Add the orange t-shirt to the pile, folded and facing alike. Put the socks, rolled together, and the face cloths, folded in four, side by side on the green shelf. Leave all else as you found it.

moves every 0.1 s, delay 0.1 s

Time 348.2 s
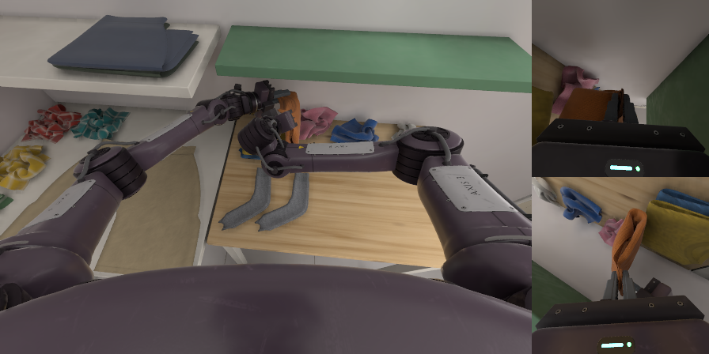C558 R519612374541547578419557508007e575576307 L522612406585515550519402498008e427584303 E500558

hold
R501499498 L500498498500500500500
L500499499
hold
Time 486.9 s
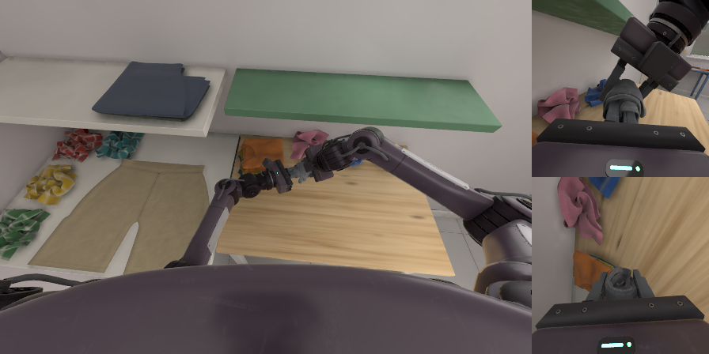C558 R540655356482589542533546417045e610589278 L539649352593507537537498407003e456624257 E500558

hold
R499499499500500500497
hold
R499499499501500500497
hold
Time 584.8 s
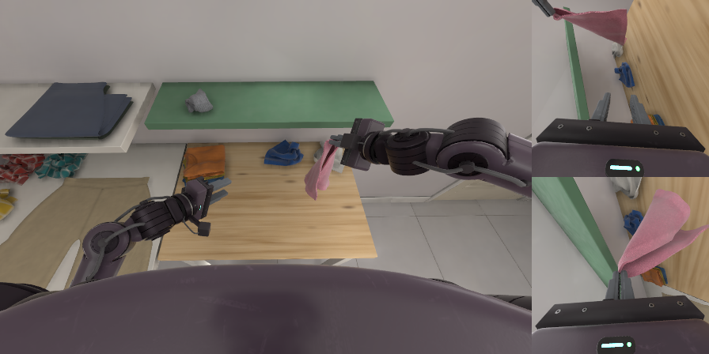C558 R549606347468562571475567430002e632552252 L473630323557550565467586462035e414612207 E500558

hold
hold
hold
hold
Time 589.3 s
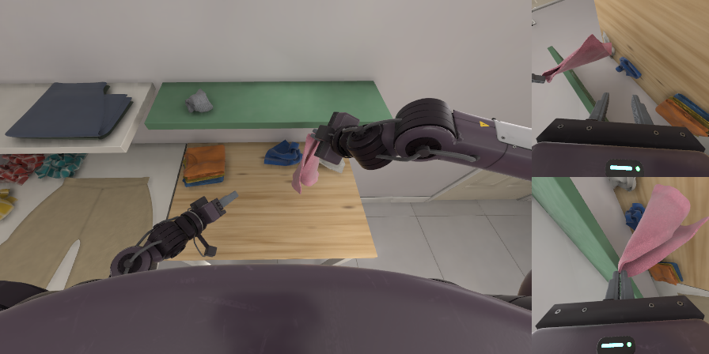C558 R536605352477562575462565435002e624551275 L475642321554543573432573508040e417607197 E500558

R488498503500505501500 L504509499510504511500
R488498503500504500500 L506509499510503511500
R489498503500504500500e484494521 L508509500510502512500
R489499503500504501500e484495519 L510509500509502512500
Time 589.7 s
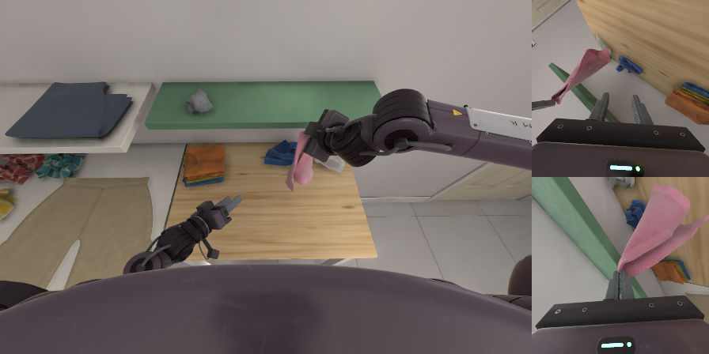C558 R531604354481562576457565437002e618550284 L477646321552540575422558523040e419607196 E500558

R489499503500504501500e483497518 L512509501509502511500
R489498503500504501500 L513509502509502511500
R490497503500504501500 L514508501509502511500
R490498502500504501500 L515508501508502511500
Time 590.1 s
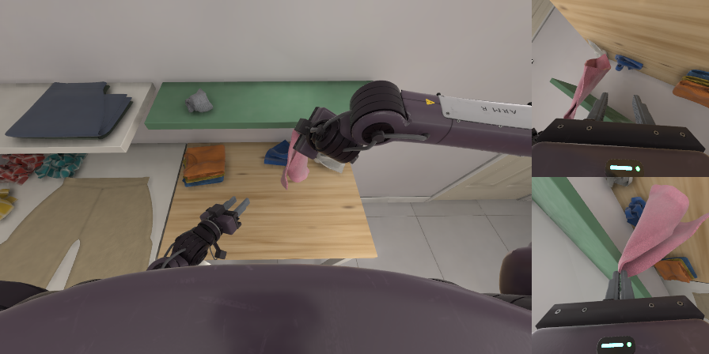C558 R526604356485562577452564440002e611548292 L483650322548538579414539533044e423610196 E500558

R490498502500504501500 L516507502508502510500
R491498502500503501500 L516507502508502509500
R491498502500503501500 L515507502507502509500
R492499502500503501500 L515506502507502509500
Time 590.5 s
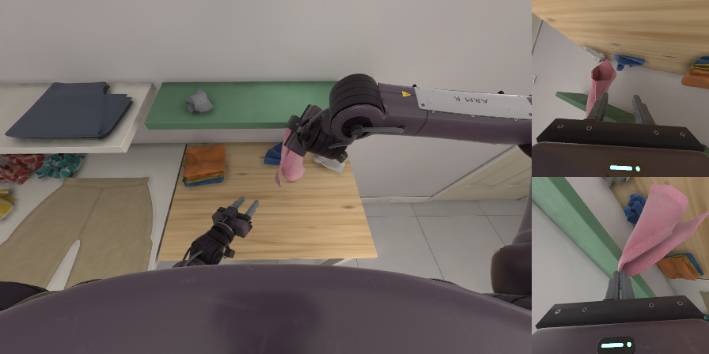C558 R522603358488562578448563442002e604547298 L490654323545535583411521540044e428612198 E500558

R492499502500503501500 L514506502506501508500
R493498501500503500500 L513505502505501507500
R494498500501502500500 L512504501505501506500
R495499500501502500500 L509504501504501505500
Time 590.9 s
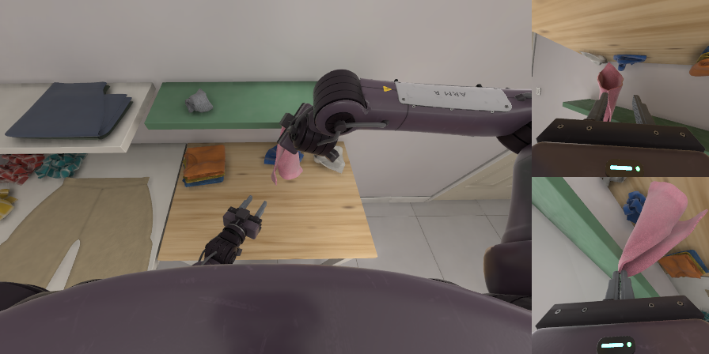C558 R518603359491562578445562444002e598547302 L496657324542532585410506543044e432615200 E500558

L505501500
R499499499
hold
hold
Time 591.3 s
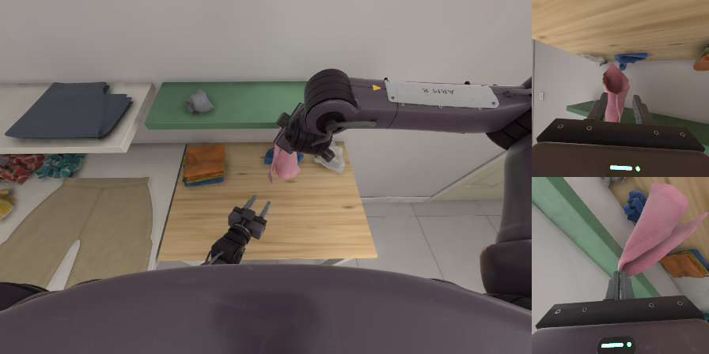C558 R517603359492561579444563446002e596547304 L499658325541531586410500544044e433616201 E500558

R500499499500500501500
hold
hold
hold
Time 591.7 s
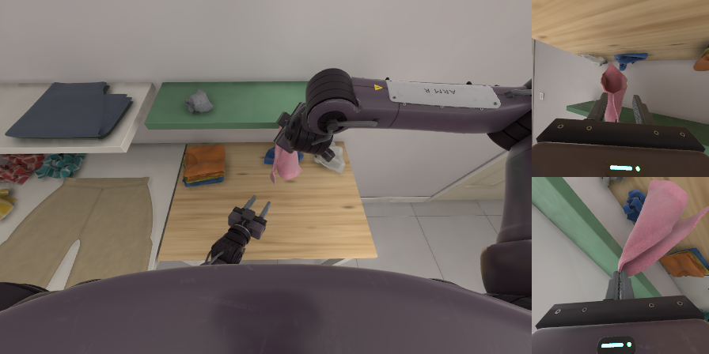C558 R517603359492561578444562445002e596547303 L499658325542531585410500544044e433616201 E500558

hold
hold
hold
hold
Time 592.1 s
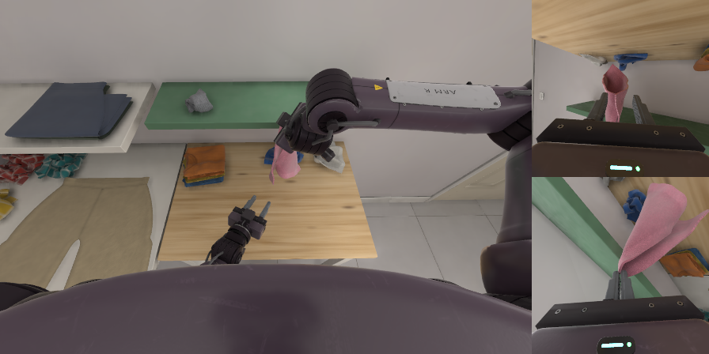C558 R517603359492561578444562445002e596547303 L499658325542531585410500544044e433616201 E500558

hold
hold
hold
hold
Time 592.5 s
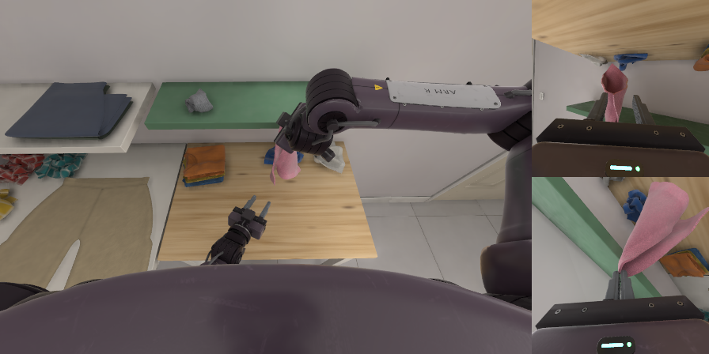C558 R517603359492561578444562445002e596547303 L499658325542531585410500544044e433616201 E500558

hold
hold
hold
hold
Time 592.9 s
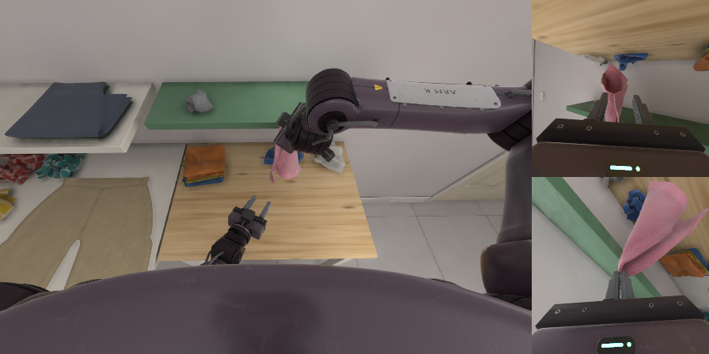C558 R517603359492561578444562445002e596547303 L499658325542531585410500544044e433616201 E500558

hold
hold
hold
hold
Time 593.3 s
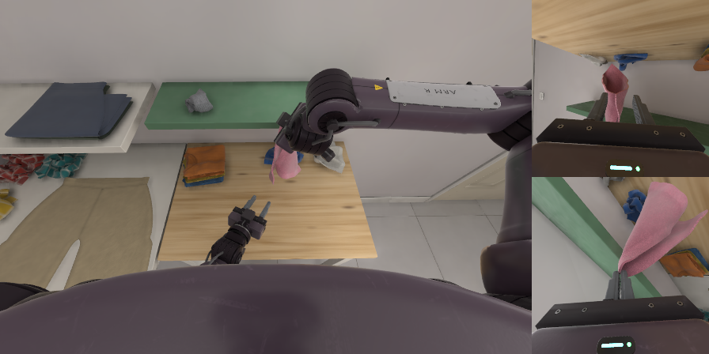C558 R517603359492561578444562445002e596547303 L499658325542531585410500544044e433616201 E500558

hold
hold
hold
hold
Le495502505
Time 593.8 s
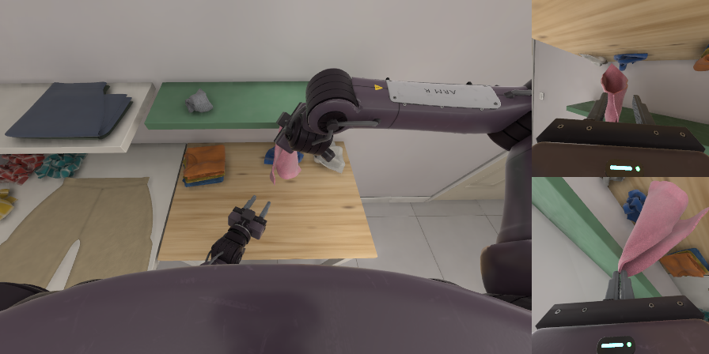C558 R517603359492561578444562445002e596547303 L499658325542531585410500544044e433616201 E500558

Le483503512
L500500499e475503518
Le473503522
Le474502523
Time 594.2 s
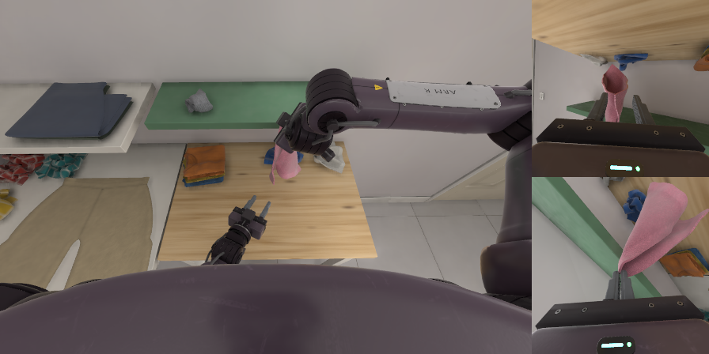C558 R517603359492561578444562445002e596547303 L499658325542531585410500544044e427617206 E500558

L500499499501500500506e476502523
L503497499501498500500e491503515
L507496500502495500500e510505503
L511494500502492500500e525507496
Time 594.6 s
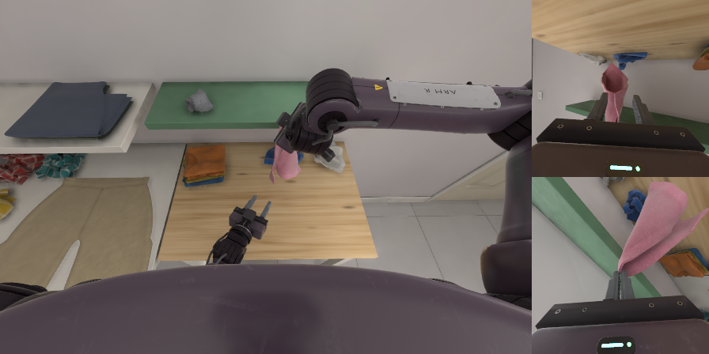C558 R517603359492561578444562445002e597547303 L500657325540530587409500542049e418617214 E500558

L513493501503490500500e532508495
L513493503504488499500
L512495505504487499500
L511495508504486499500
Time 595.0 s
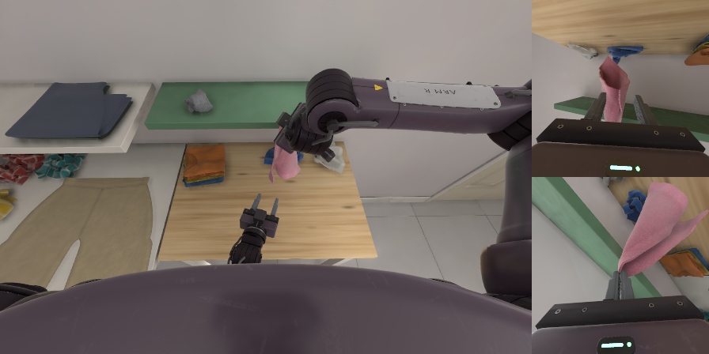C558 R517603359492561578444562445002e596547303 L505655326525525593404499526050e431620212 E500558

L510496510504485499500
L507497511504485499500
L504497512504485499500
L502499514503489499500e529502516
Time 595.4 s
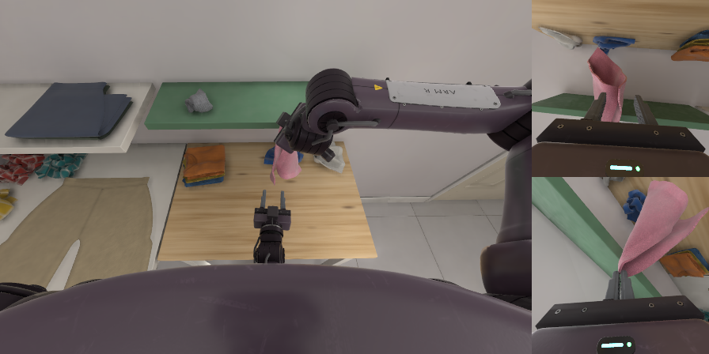C558 R517603359492561578444562445002e596547303 L509654331504519598400500504050e450622213 E500558

L500501516e510506522
L498502520500499500500e502506523
L497503522e501505524
L498503521e501504522
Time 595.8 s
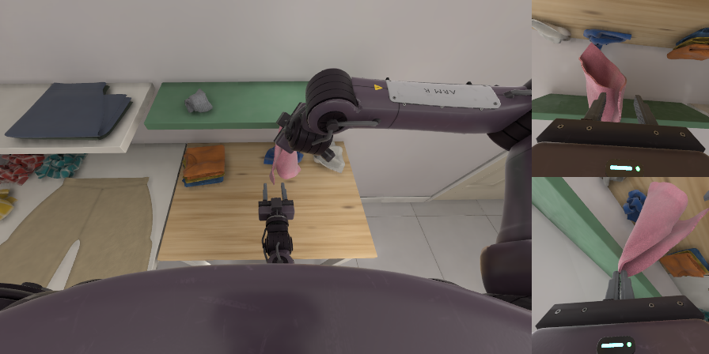C558 R517603359492561578444562445002e596547303 L509654340497517598400500497050e457624221 E500558

L498504518e502503517
L499502511
hold
hold
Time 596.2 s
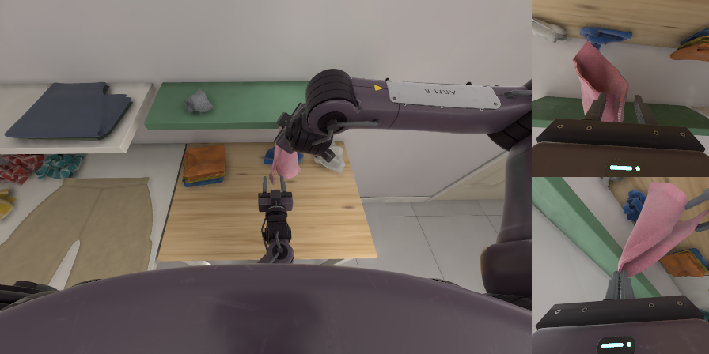C558 R517603359492561578444562445002e596547303 L509656346497517598400500497050e458625227 E500558

hold
hold
hold
hold
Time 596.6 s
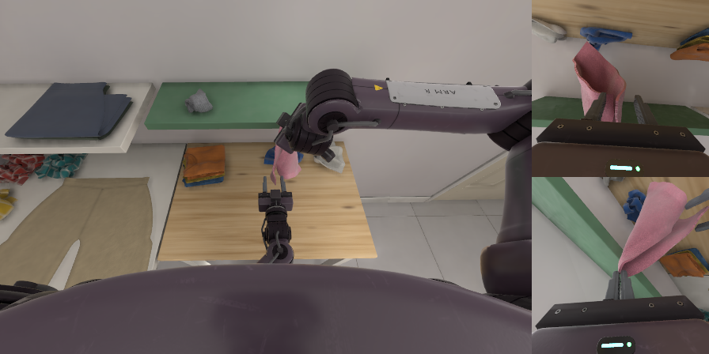C558 R517603359492561578444562445002e596547303 L509656346497517598400500497050e458625228 E500558

L498500499
hold
L499499499
hold
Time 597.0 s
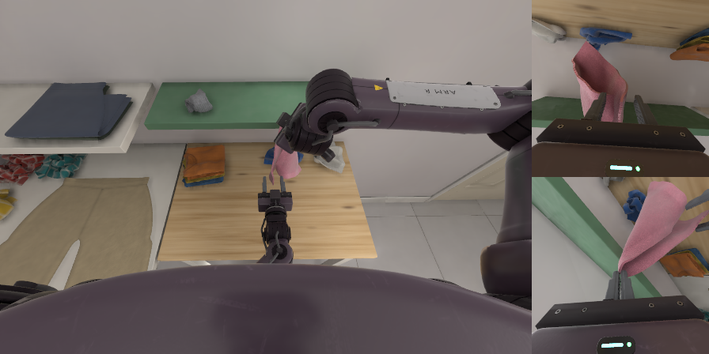C558 R517603359492561578444562445002e596547303 L508656346497517598400500497050e458625228 E500558

hold
hold
hold
hold
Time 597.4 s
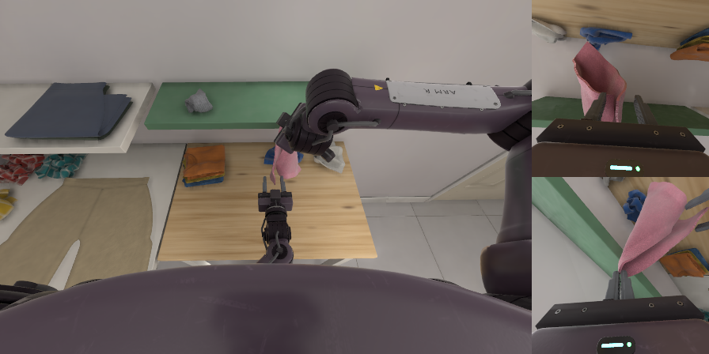C558 R517603359492561578444562445002e596547303 L508656346497517598400500497050e458625228 E500558

hold
hold
hold
hold
